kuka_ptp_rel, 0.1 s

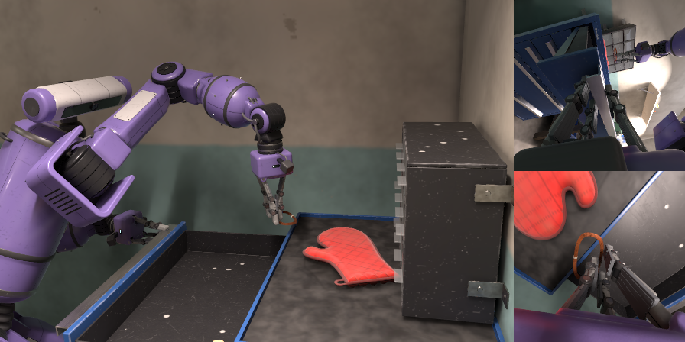R joints 156 5 122 111 -114 -73 -148, 524 -350 208, 4 -1 -100, -96 27 -5, 5. L joints -5 26 -9 141 94 -37 16, 341 8 79, 49 -87 1, -1 1 100, 23. Torso joints 388. Camera -146 -1411 666, 49 83 -26, 86 -51 -4

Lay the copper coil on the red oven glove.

R: PTP_REL {A1 -1.64, A2 3.06, A3 -0.75, A4 -3.52, A5 -0.22, A6 -0.48, A7 -0.15}
R: GRIP(0.0)
L: PTP_REL {A1 0.02, A2 0.01, A3 0.03, A4 -0.04, A5 0.06, A6 -0.01, A7 -0.02}
L: GRIP(0.2)
